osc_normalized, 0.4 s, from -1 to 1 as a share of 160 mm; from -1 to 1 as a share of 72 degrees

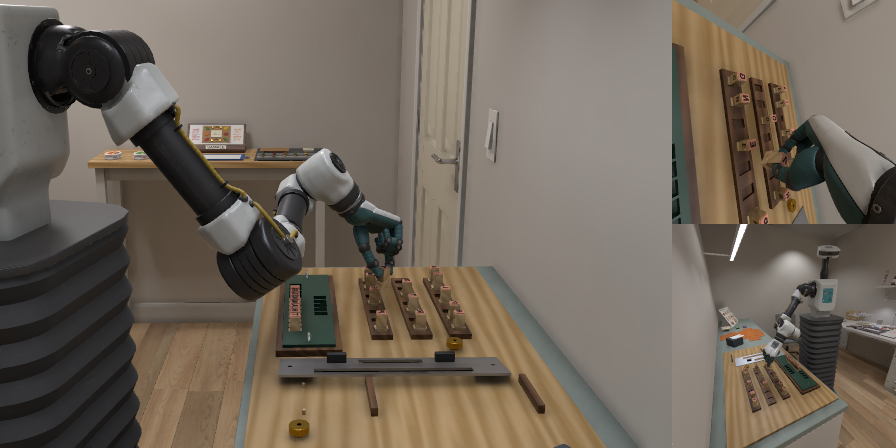R 391 -520 103, -24 -30 -92, 80 -59 -2, 5, tips 15 32 124, 16 60 126, 7 45 64, -9 41 57, -22 41 52. Base. Camera -928 -672 546, 95 18 -26, 18 -98 1

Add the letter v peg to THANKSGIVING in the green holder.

[0.208, 0.353, -0.002, 0.024, 0.004, 0.465, 1.00, 0.000, 0.000, 0.000, 0.000, 0.000, 0.000, 0.000, 0.000, 0.000, -0.004, 0.015, -0.008, -0.003, 0.008, -0.008, 0.000, 0.000, 0.000]
